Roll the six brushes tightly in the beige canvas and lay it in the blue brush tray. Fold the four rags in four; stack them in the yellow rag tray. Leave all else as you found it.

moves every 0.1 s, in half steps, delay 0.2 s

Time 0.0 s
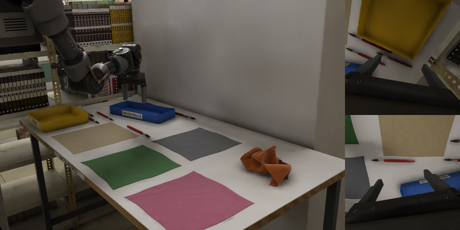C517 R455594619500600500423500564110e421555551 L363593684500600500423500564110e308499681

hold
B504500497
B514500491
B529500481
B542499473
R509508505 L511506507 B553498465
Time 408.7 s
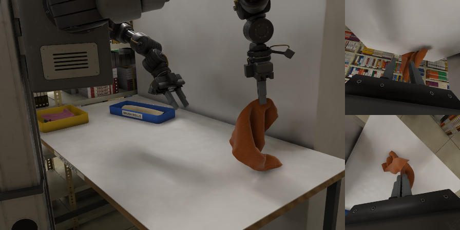C517 R566567498509600502493503400002e547477441 L506580539545565439580500559035e437513627

R471458495508536504500e498464478 L499502498
R468462495505534504500e496466485
R465464494502534503500e496472488
R462466494502534503500e495474491
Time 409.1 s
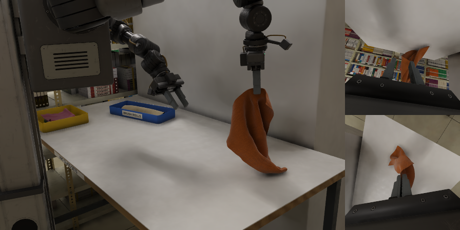C517 R561560497507600506472507404002e547471437 L506580538545564438580500559035e436514627

R459470493501532502500e492468493
R459472493502532503500e492468493
R458472495502532503500e492470493
R458472495502534503500e492474493
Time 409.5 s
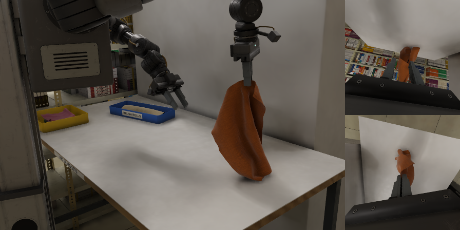C517 R554553496507600505451508413002e546466435 L506580538545564438580500559035e436514627

R458472495501532502500e489468499
R459472493501532502500e488466497
R459470493501532502500e489470496 L500498500
R462474494502530503500e492480496
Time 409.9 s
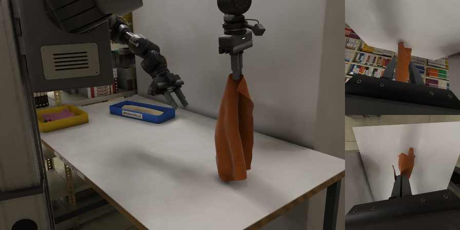C517 R546548495507600506433509426002e544460434 L506580538545564438581500559035e436514627

R471480495502522503500
R482488496501514502500
hold
hold
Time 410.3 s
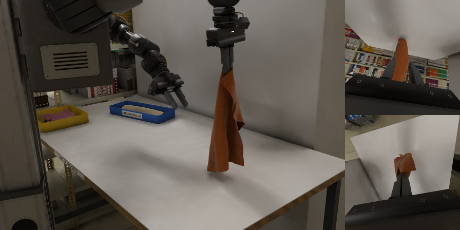C517 R539543494507600506421509440002e542455433 L506580538545564438580500559035e436514627

hold
hold
hold
hold
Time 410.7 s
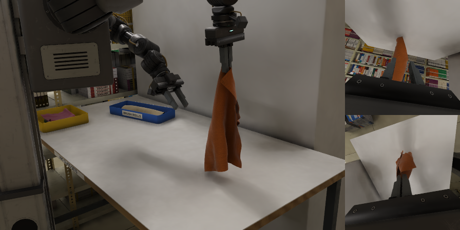C517 R539543494507600506420509441002e542454433 L506580538545564438580500559035e436514627

hold
hold
hold
hold
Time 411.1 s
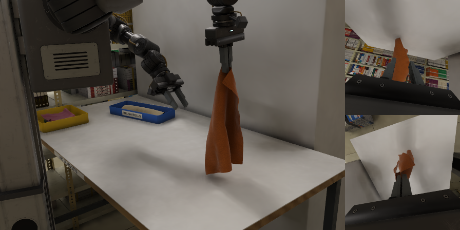C517 R539543494507600506420509441002e542455433 L506580538545564438580500559035e436514627

hold
hold
hold
hold
